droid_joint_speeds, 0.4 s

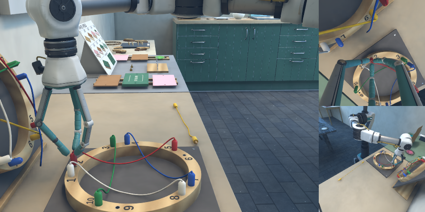R joints 103 31 -99 67 -84 87 11, 675 -143 842, -2 -1 -100, -91 -42 2, 11, tips 0 -15 198, 10 6 198, -8 5 198. Torso joints 243. Base. Camera 506 465 1145, -2 -95 -32, -100 3 0

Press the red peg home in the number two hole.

[0.01, 0.01, 0.00, 0.01, -0.01, 0.00, 0.01, 0.92, 0.000, -0.001, 0.003, 0.003, 0.001, 0.003, -0.002, 0.001, 0.004, 0.000, 0.000, 0.000, 0.000]
